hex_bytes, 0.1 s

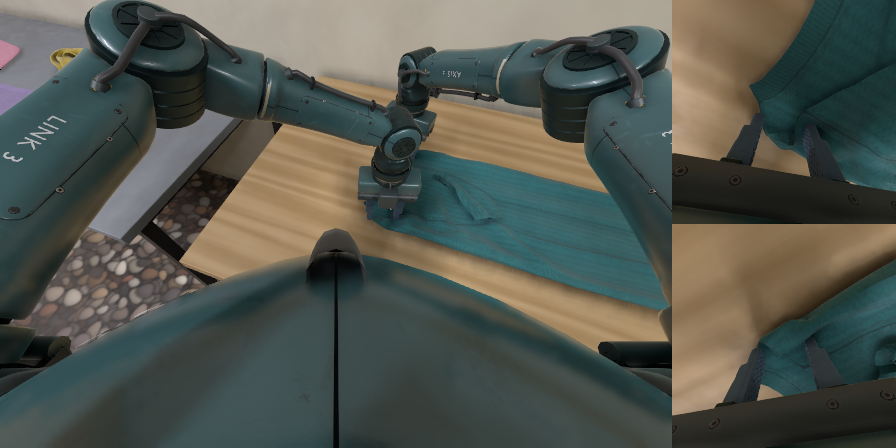R 170 461 514, 5 100 -2, 82 -6 -56, 47. L 103 461 322, 5 100 -1, 99 -5 -11, 46. Base. Head 0 57. Camera 1277, 0 84 54, 100 0 0

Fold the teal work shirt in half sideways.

80680381080080080092F7FE800810800800800955800800800800800
